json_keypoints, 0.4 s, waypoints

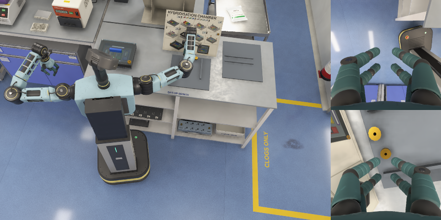R 475 -576 70, 0 0 -100, -91 42 0, 19, tips 19 -18 131, 19 18 131, -19 17 131, -19 -17 131. L 337 370 161, 0 0 -100, -26 -97 0, 21, tips 19 19 131, 19 -19 131, -19 -19 131, -19 18 131. Base. Camera -847 -199 1660, 48 -8 -88, -12 -99 3
{"right": {"points": [475.3, -576.2, 190.4, 492.7, -584.6, 70.4, 457.1, -567.9, 70.5], "thumb": [18.8, -17.9, 130.9], "index": [18.6, 17.7, 131.1], "middle": [-18.6, 17.3, 131.2], "ring": [-18.6, -17.4, 131.2]}, "left": {"points": [336.9, 370.2, 280.7, 331.3, 350.0, 160.7, 342.0, 389.8, 160.6], "thumb": [18.6, 18.9, 131.0], "index": [18.6, -18.5, 130.8], "middle": [-18.6, -19.1, 131.2], "ring": [-18.6, 18.5, 131.2]}, "base": [0.0, 0.0, 0.000]}

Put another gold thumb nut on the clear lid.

{"right": {"points": [475.0, -575.7, 154.3, 492.4, -584.3, 34.2, 456.8, -567.6, 34.3], "thumb": [18.4, -17.7, 130.9], "index": [18.6, 17.5, 131.1], "middle": [-18.6, 17.4, 131.2], "ring": [-18.6, -16.9, 131.4]}, "left": {"points": [336.9, 370.1, 280.7, 331.3, 349.9, 160.7, 342.0, 389.8, 160.6], "thumb": [18.6, 19.1, 131.0], "index": [18.6, -18.8, 131.6], "middle": [-18.6, -18.9, 131.4], "ring": [-18.6, 18.8, 131.3]}}
